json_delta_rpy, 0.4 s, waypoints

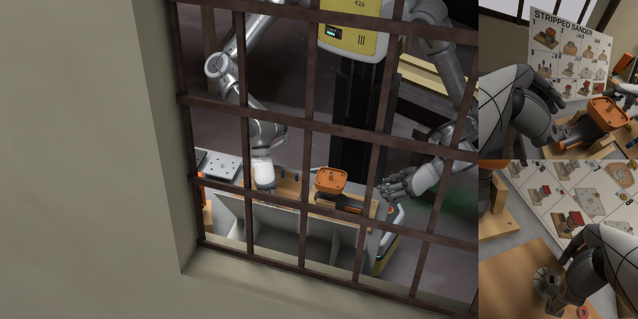R 638 23 26, 1 2 -100, 77 64 2, 21, tips 15 25 122, 17 77 123, 7 47 80, -11 44 72. L 495 344 147, 7 -82 -57, -100 -8 0, 27, tips 15 -29 134, 24 -72 136, 6 -72 135, -11 -73 131. Base. Camera 1701 728 1358, -59 -45 -67, -58 81 -4

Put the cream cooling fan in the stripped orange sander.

{"right": {"position": {"x": -0.6, "y": -1.3, "z": -19.2}, "rotation": {"roll": 0.2, "pitch": -0.3, "yaw": -0.2}, "thumb": {"thumb_x": -0.1, "thumb_y": 1.1, "thumb_z": -0.3}, "index": {"index_x": -0.2, "index_y": 0.0, "index_z": -0.2}, "middle": {"middle_x": 0.0, "middle_y": 0.1, "middle_z": 0.7}, "ring": {"ring_x": 0.8, "ring_y": 0.0, "ring_z": -0.4}}, "left": {"position": {"x": 0.0, "y": -0.1, "z": 0.2}, "thumb": {"thumb_x": 0.0, "thumb_y": -0.1, "thumb_z": -0.1}, "index": {"index_x": 0.0, "index_y": -0.5, "index_z": -0.4}, "middle": {"middle_x": 0.0, "middle_y": -0.3, "middle_z": -0.2}}}
